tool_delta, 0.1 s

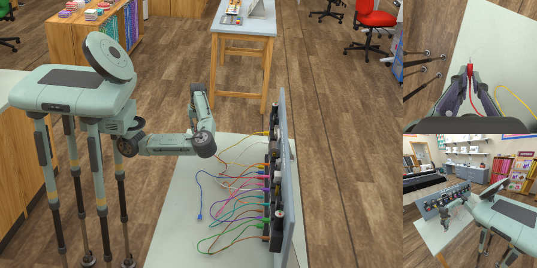R 6 1129 1925, -2 99 14, 98 0 19, 11. Base. Camera 1259, 2 52 86, 100 -3 0

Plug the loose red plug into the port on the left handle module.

R496534449495501540489
